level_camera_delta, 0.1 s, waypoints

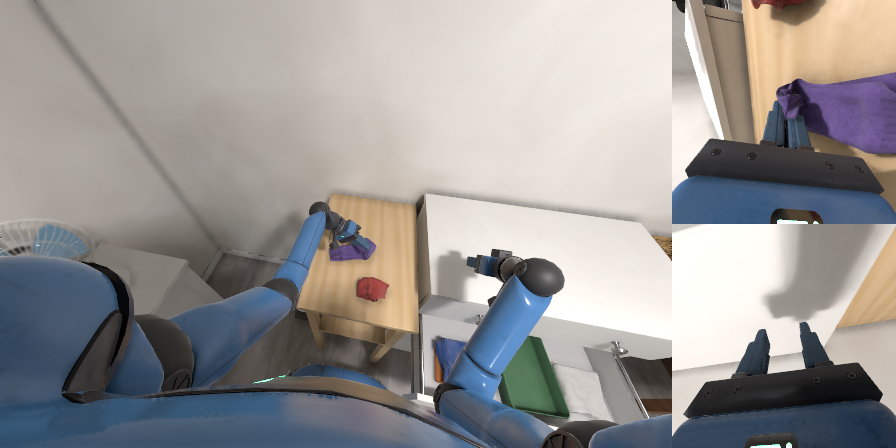R 430 597 324, 12 81 57, -98 0 21, 44. L 113 719 461, 76 61 -23, -56 79 26, 8. Base. Head 11 52. Camera 1054, 0 78 62, 100 0 0

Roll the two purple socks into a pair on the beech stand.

R500499499500501501500 L491493503511497522526 B501501500 E502500
